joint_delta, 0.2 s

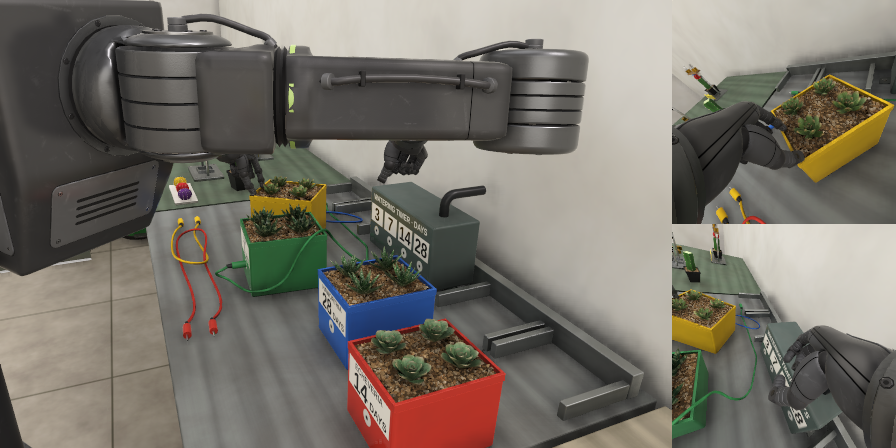R joints 89 57 -98 105 72 -42 55, 565 -169 1019, -5 35 -93, 99 14 0, 11, tips 14 23 90, 15 56 91, 5 36 62, -8 34 56, -18 33 51. L joints 83 46 -105 102 40 -51 97, 589 161 936, 8 -27 -96, -97 -24 -1, 21, tips 20 -23 106, 15 -76 107, 5 -37 55, -8 -35 49, -18 -34 44. Torso joints 772. Base. Camera -236 -554 1300, 79 48 -38, 52 -85 1

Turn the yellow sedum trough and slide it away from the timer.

R502501501503499498502501t500499500i500501500m500500500r500500500l500500500 L482523510565455422608527t493526499i497496499m500500503r500501503l500501503 T499 B500500500
